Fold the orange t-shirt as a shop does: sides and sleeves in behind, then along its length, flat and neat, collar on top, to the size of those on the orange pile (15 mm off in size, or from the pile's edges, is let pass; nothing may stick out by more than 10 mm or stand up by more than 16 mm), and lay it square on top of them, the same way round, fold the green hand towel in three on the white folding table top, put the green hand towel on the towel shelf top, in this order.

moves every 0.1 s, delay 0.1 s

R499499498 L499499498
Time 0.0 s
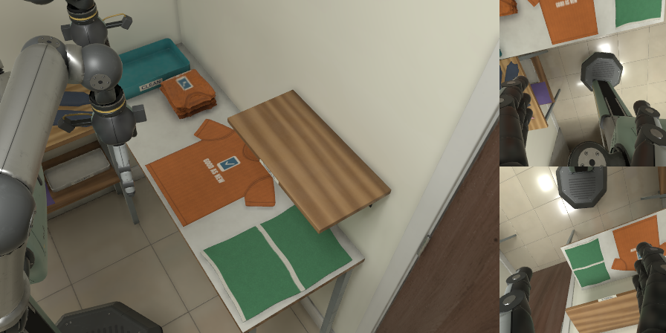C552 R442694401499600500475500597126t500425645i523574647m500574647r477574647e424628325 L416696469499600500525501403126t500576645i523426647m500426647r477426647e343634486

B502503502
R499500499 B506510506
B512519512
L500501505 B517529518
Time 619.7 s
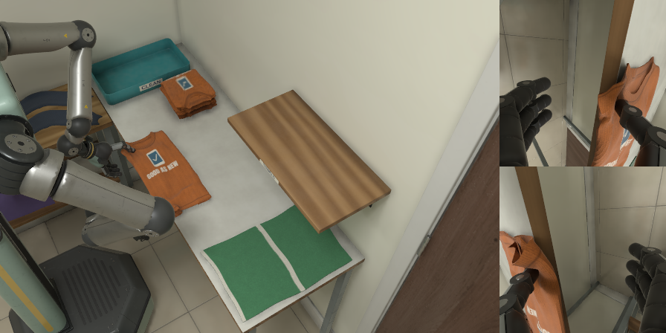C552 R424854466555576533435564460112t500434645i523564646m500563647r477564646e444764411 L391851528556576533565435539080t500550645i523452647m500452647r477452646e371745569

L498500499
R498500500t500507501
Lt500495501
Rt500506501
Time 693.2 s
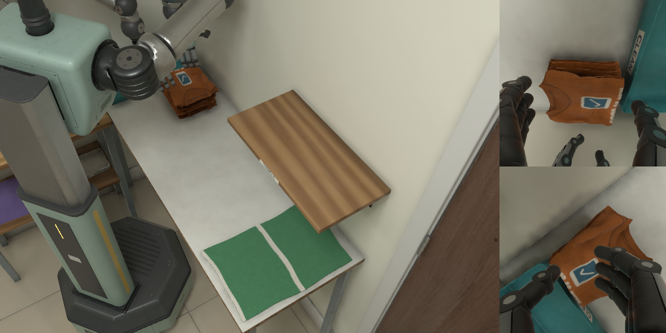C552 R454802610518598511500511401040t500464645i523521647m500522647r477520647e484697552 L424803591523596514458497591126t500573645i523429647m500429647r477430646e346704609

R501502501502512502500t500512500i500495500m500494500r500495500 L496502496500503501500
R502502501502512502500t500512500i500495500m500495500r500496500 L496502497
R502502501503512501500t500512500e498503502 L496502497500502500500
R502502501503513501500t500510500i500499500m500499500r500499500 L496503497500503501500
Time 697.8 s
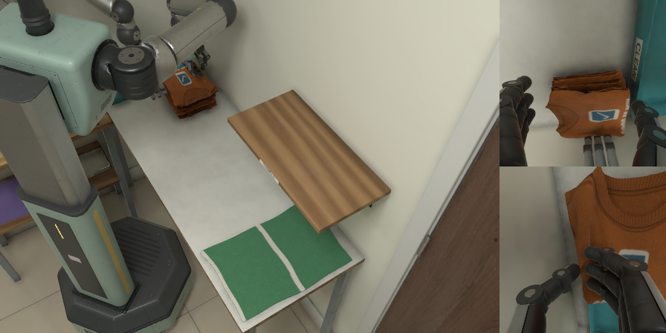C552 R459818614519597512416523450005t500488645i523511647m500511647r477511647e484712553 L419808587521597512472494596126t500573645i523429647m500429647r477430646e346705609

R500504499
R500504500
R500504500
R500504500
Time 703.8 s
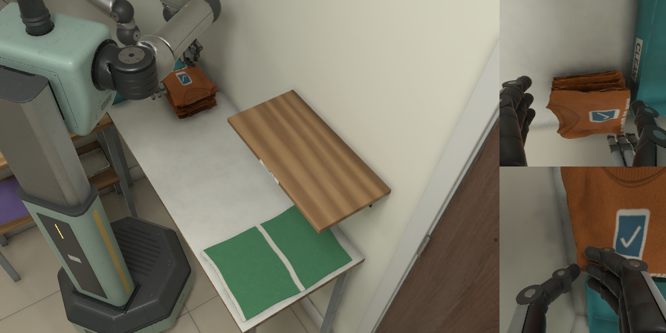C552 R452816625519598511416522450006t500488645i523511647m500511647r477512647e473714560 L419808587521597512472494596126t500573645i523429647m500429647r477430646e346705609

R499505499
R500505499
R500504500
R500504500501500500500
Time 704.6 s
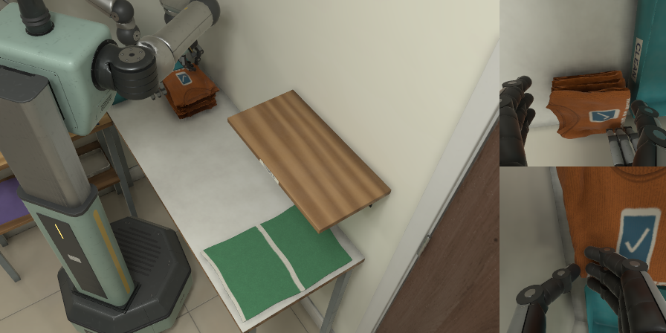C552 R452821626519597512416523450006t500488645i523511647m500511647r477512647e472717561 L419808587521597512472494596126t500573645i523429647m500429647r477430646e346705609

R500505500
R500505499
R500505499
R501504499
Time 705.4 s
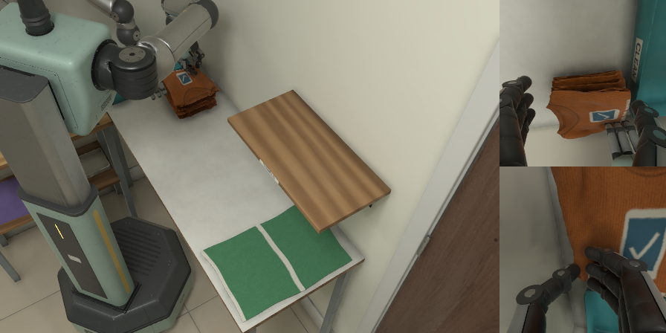C552 R453826627519597512416523450006t500488645i523511647m500511647r477511647e471720561 L419808587521597512472494596126t500573645i523429647m500429647r477430646e346705609

R501505499
R501505499
R500499499i500501500m500501500
hold
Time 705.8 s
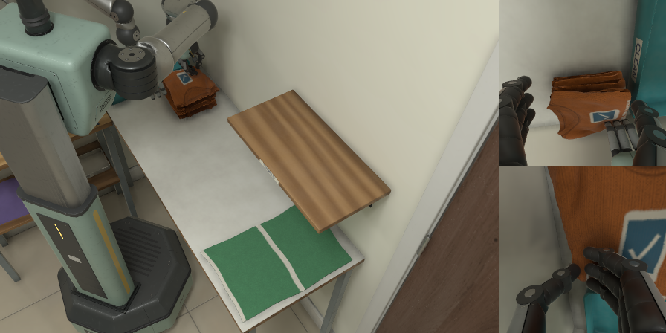C552 R453827627519597512416523450004t500488645i523510646m500510646r477511647e470721561 L419808587521597512472494596126t500573645i523429647m500429647r477430646e346705609

Rm500502500
hold
Ri500502501m500502501
hold
hold
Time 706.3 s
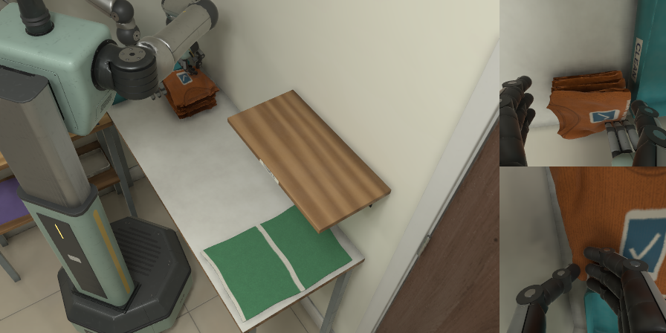C552 R453826627519597512416523450006t500488645i523511646m500511646r477511647e470721561 L419808587521597512472494596126t500573645i523429647m500429647r477430646e346705609

hold
R500494498
R499489498
R499486498
R499485498i500499500m500499500
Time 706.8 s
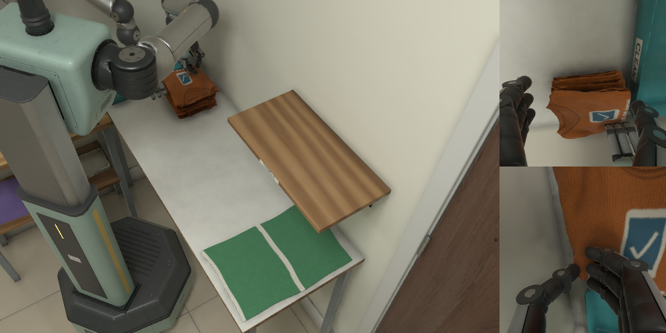C552 R453825627519597512416523450006t500488645i523512647m500512647r477511647e471719561 L419808587521597512472494596126t500573645i523430647m500429647r477430646e346705609

R499485498i500499500m500499500
R499486497
R501486495
R503487492
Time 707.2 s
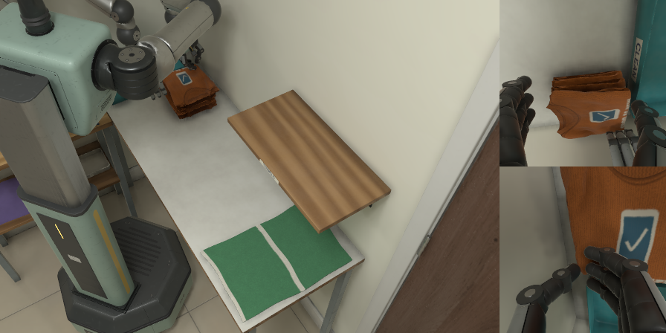C552 R453819626519597512416523450006t500488645i523511647m500511647r477511647e473716560 L419808587521597512472494596126t500573645i523429647m500429647r477430646e346705609

R505488488
R507488485
R508490484
R508493483
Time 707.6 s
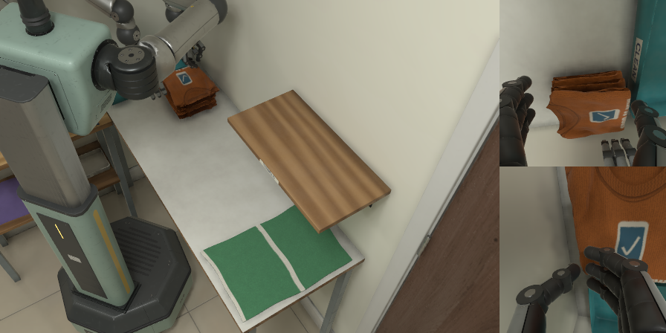C552 R455813622519597512416523450006t500488645i523511647m500511647r477511647e478712557 L419808587521597512472494596126t500573645i523429647m500429647r477430646e346705609

R508497484
R508499485
R509499485
R509499485
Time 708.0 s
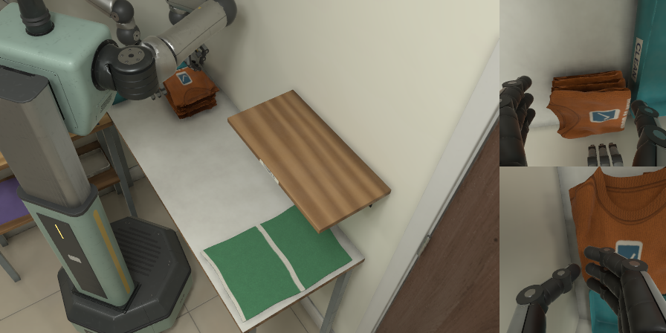C552 R459812615519597512416523450006t500488645i523511647m500511647r477511647e485711553 L419808587521597512472494596126t500573645i523429647m500429647r477430646e346705609

R508499485
R508500485
R507500485
R507500486
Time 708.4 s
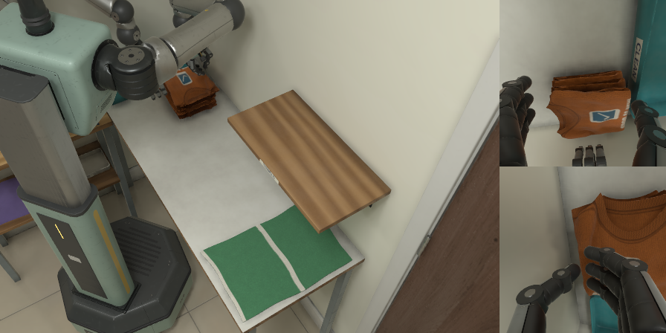C552 R463812609519597512416523450006t500488645i523511647m500511647r477511647e491711548 L419808587521597512472494596126t500573645i523430647m500429647r477430646e346705609

R507501487
R506502488
R505504489e504498496
R504505491e502499497
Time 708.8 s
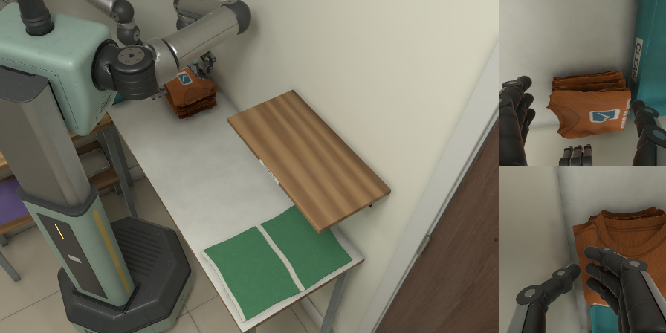C552 R465812604519597512416523450006t500488645i523511647m500511647r477511647e495711544 L419808587521597512472494596126t500573645i523429647m500429647r477430646e346705609

R502503495e502502498
hold
R499499499
hold
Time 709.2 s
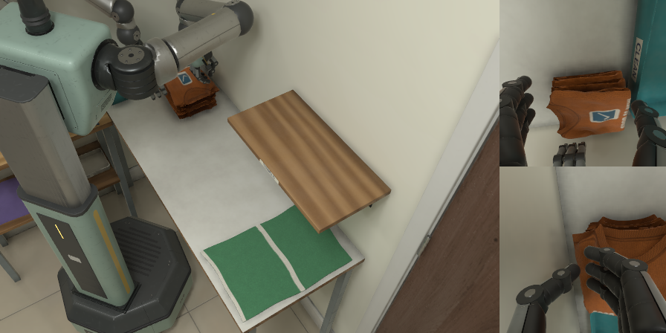C552 R467814601519597512416523450006t500488645i523511647m500511647r477511647e496711543 L419808587521597512472494596126t500573645i523429647m500429647r477430646e346705609

hold
hold
hold
R498499500
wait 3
R499500499
R500502499
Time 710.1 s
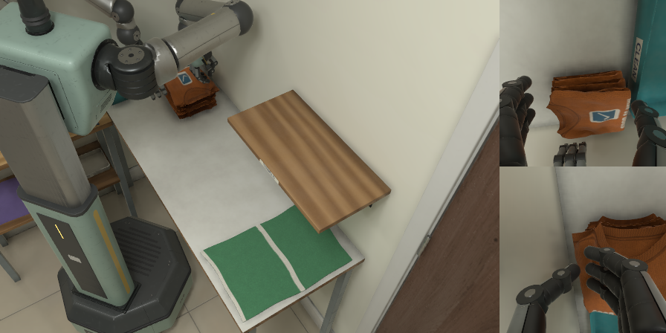C552 R467814601519597512416523450006t500488645i523511647m500511647r477511647e496711543 L419808587521597512472494596126t500573645i523429647m500429647r477430646e346705609

R500504499
R500505499
R500504499499500499500
R500504499
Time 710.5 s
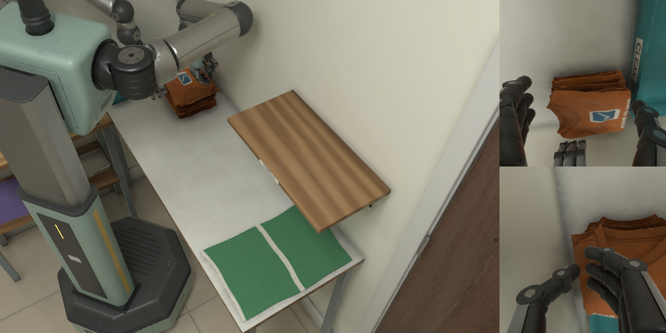C552 R467816601519597512416523450006t500488645i523511647m500511647r477511647e496712543 L419808587521597512472494596126t500573645i523429647m500429647r477430646e346705609

R500505499
R500505500
R500504500
R500504500
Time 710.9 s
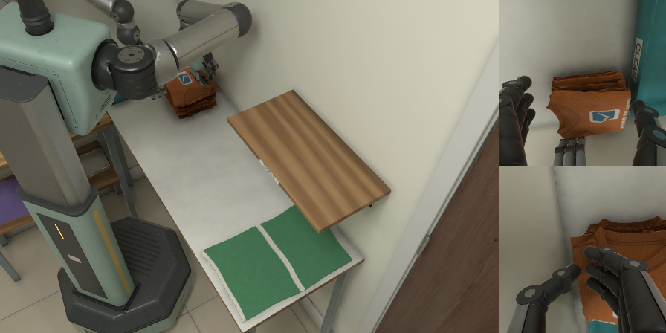C552 R468819601520597511416523450006t500488645i523511647m500511647r477511647e495713544 L419808587521597512472494596126t500573645i523429647m500429647r477430646e346705609

R500504500
R500504500
R500504500
R501504500
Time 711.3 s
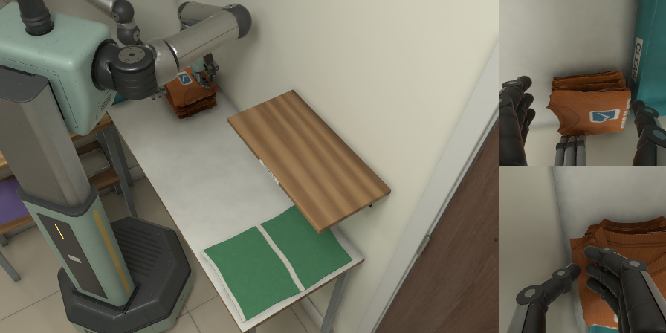C552 R468821602520597511417523450006t500488645i523511647m500511647r477511647e495714544 L419808587521597512472494596126t500573645i523429647m500429647r477430646e346705609

R501504500
R500504500
R499504500
R499504499
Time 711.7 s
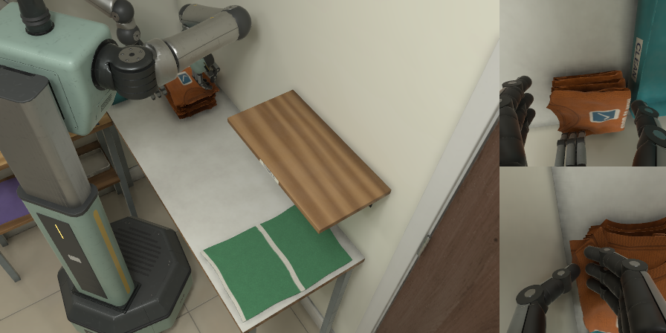C552 R469823602520597511416523450006t500488645i523511647m500511647r477511647e494716544 L419808587521597512472494596126t500573645i523429647m500429647r477430646e346705609

R500505499
R500505500
R500504500
R499504499
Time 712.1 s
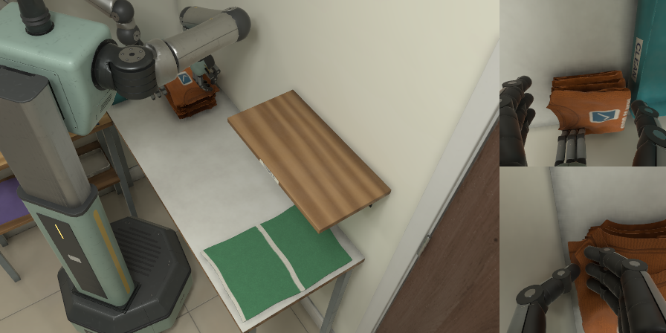C552 R469826602520597511417523450006t500488645i523511647m500511647r477511647e494717544 L419808587521597512472494596126t500573645i523429647m500429647r477430646e346705609

R499505499
R500505499
R500506499r500501500
R500498499i500501500
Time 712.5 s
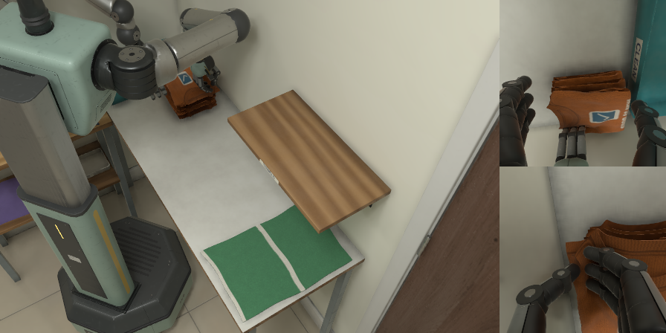C552 R469827602520597511417523450004t500488645i523510646m500510646r477510646e494718544 L419808587521597512472494596126t500573645i523429647m500429647r477430646e346705609

hold
R500500500i500502501m500503501r500503502
Rr500502501
Rr500502501
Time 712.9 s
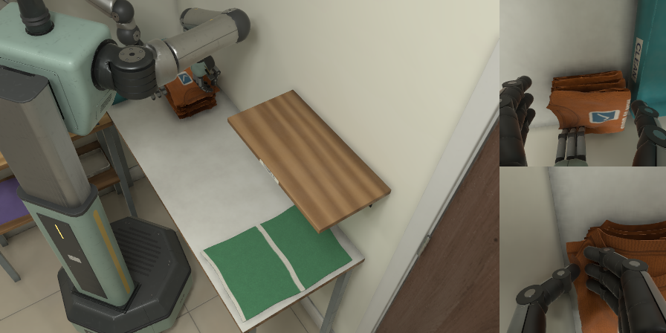C552 R469827602520597511416523450005t500488645i523510646m500510646r477510646e494718544 L419808587521597512472494596126t500573645i523429647m500429647r477430646e346705609

hold
R499498499t500496500i500505500m500506500r500506501
R499493499t500493500i500509500m500510500r500511501
R499489499t500490500i500514499m500515500r500515500
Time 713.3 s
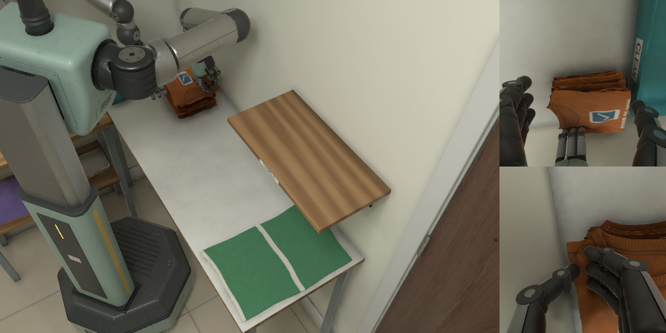C552 R469826602520597511416523450007t500487645i523512647m500512646r477511646e494718544 L419808587521597512472494596126t500573645i523429647m500429647r477430646e346705609

R499486499501500500500t500488500i500512500m500514500r500518500
R498485499501500501500t500488500i500510500m500510500r500512500
R498484499t500488500i500509500m500508500r500508500
R498484499t500488500i500510500m500508500r500507500
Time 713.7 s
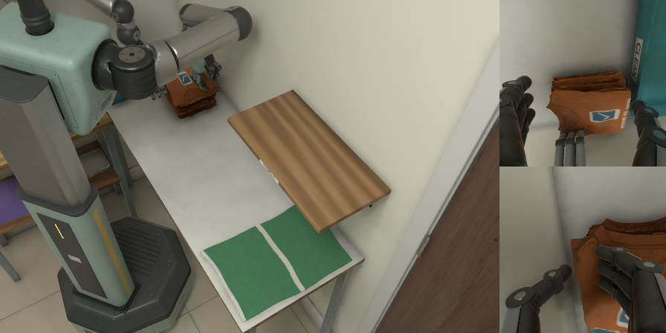C552 R469821602519597512416523450034t500475645i523525646m500527646r477529647e496715543 L419808587521597512472494596126t500573645i523429647m500429647r477430646e346705609

R496484499499499501500t500487500i500511500m500510500r500508500
R495484501t500487500i500511500m500511500r500510500
R495483501499500501500i500509500r500508500
R494483501m500505500
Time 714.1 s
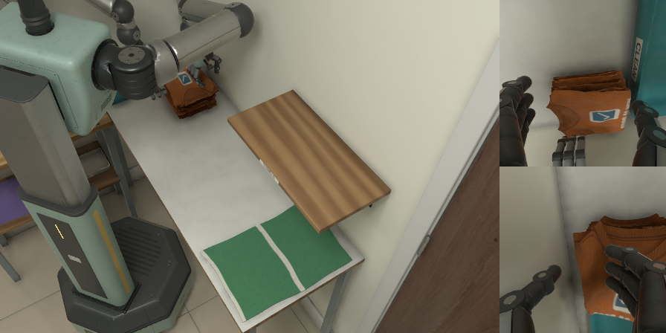C552 R468815602518598511417521449059t500461645i523538646m500538647r477538647e496712542 L419808587521597512472494596126t500573645i523429647m500429647r477430646e346705609

R494484502499500501500e496488504 Le500500500
R494484503499500501500i500501500e495483505
R494485503499500501500e493483506
R494486503499500502500
